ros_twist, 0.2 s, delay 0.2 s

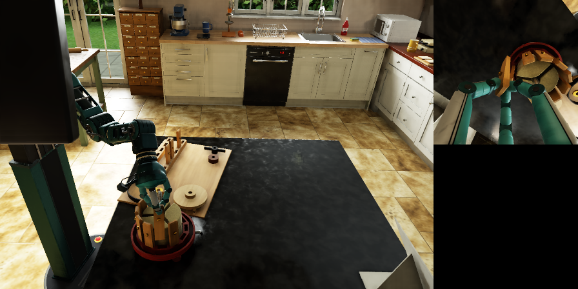R 642 -341 269, 17 -7 -98, -40 91 -13, 5, tips 0 -18 152, 6 4 149, -7 4 148. Base. Camera 977 -1010 952, -19 83 -53, 97 24 2

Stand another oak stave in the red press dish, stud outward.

twist: {linear: {x: -0.021, y: 0.051, z: -0.087}, angular: {x: 0.10, y: -0.01, z: -0.04}}
gripper: {position: 0.009}
thumb: {thumb_x: 0.000, thumb_y: 0.000, thumb_z: 0.000}
index: {index_x: 0.000, index_y: 0.000, index_z: 0.000}
middle: {middle_x: 0.000, middle_y: 0.000, middle_z: 0.000}
cmd_vel: {linear: {x: 0.000, y: 0.000}, angular: {z: 0.00}}
